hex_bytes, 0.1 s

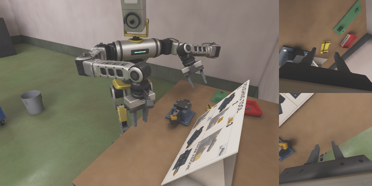R 4 411 499, 1 100 0, -82 1 -57, 40. L 338 395 804, 46 84 -30, 87 -50 -6, 60. Base. Camera 524, 0 49 87, 100 -1 0

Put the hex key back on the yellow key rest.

800800800800800800A3D8018017F6800800800741800800800
